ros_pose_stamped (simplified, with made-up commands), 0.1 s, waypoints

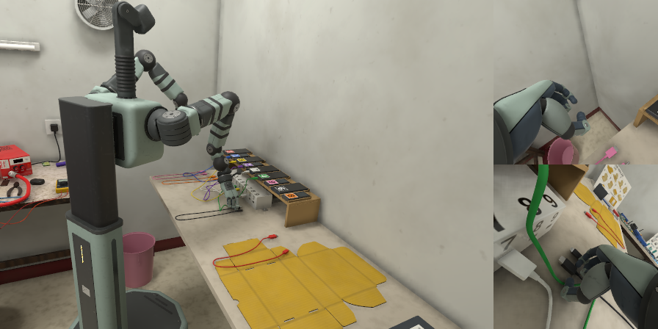R 354 -286 1, 9 -7 -99, -56 -83 1, 14, tips 14 21 91, 14 59 92, 6 36 62, -8 33 55. L 593 136 202, 41 -29 -87, -58 -82 0, 11, tips 14 -23 90, 15 -56 92, 5 -36 62, -8 -34 55. Base. Camera -693 -969 647, 81 49 -33, 54 -84 8
right_pose: {position: {x: 0.3539, y: -0.2859, z: 0.0009}, orientation: {x: 0.955, y: -0.291, z: 0.053, w: 0.021}}
right_gripper: {position: 0.0143}
right_thumb: {thumb_x: 0.0140, thumb_y: 0.0206, thumb_z: 0.0907}
right_index: {index_x: 0.0140, index_y: 0.0588, index_z: 0.0917}
right_middle: {middle_x: 0.0056, middle_y: 0.0361, middle_z: 0.0619}
right_ring: {ring_x: -0.0084, ring_y: 0.0334, ring_z: 0.0554}
left_pose: {position: {x: 0.5926, y: 0.1357, z: 0.2019}, orientation: {x: 0.921, y: -0.292, z: 0.245, w: 0.077}}
left_gripper: {position: 0.0110}
left_thumb: {thumb_x: 0.0144, thumb_y: -0.0228, thumb_z: 0.0902}
left_index: {index_x: 0.0148, index_y: -0.0562, index_z: 0.0916}
left_middle: {middle_x: 0.0053, middle_y: -0.0364, middle_z: 0.0623}
left_ring: {ring_x: -0.0082, ring_y: -0.0338, ring_z: 0.0551}
base: {forward: 0.0000, left: 0.0000, turn_left: 0.000}

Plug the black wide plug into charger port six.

right_pose: {position: {x: 0.3553, y: -0.2838, z: -0.0027}, orientation: {x: 0.955, y: -0.291, z: 0.053, w: 0.019}}
right_gripper: {position: 0.0140}
right_thumb: {thumb_x: 0.0136, thumb_y: 0.0204, thumb_z: 0.0907}
right_index: {index_x: 0.0136, index_y: 0.0586, index_z: 0.0918}
right_middle: {middle_x: 0.0055, middle_y: 0.0362, middle_z: 0.0612}
right_ring: {ring_x: -0.0084, ring_y: 0.0344, ring_z: 0.0546}
left_pose: {position: {x: 0.5927, y: 0.1353, z: 0.2017}, orientation: {x: 0.922, y: -0.292, z: 0.242, w: 0.078}}
left_gripper: {position: 0.0109}
left_thumb: {thumb_x: 0.0144, thumb_y: -0.0226, thumb_z: 0.0902}
left_middle: {middle_x: 0.0053, middle_y: -0.0366, middle_z: 0.0625}
left_ring: {ring_x: -0.0083, ring_y: -0.0338, ring_z: 0.0552}
base: {forward: -0.0003, left: -0.0007, turn_left: -0.001}
